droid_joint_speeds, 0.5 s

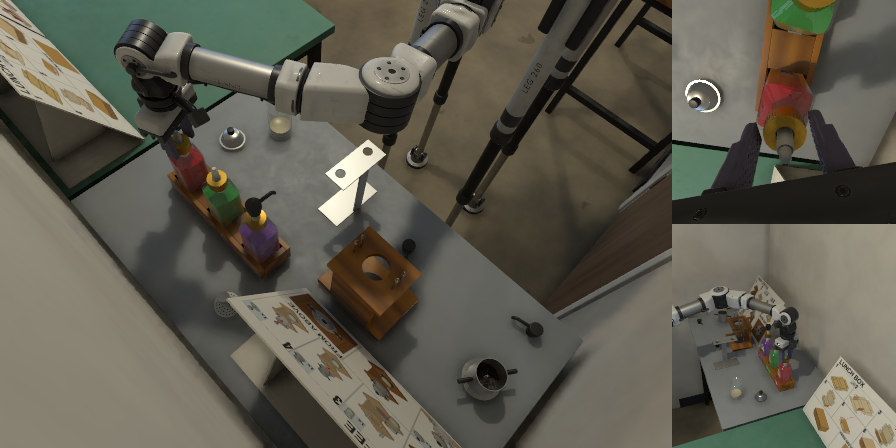R joints -17 99 90 77 81 92 8, 801 -221 165, 1 1 -100, 93 38 1, 46. Torso joints 630. Base. Camera 1008 329 899, -36 -27 -89, -69 72 6

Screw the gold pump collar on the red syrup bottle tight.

[0.00, 0.04, 0.04, 0.00, -0.05, -0.04, -1.91, 0.59, -0.001, 0.000, 0.000, 0.000]
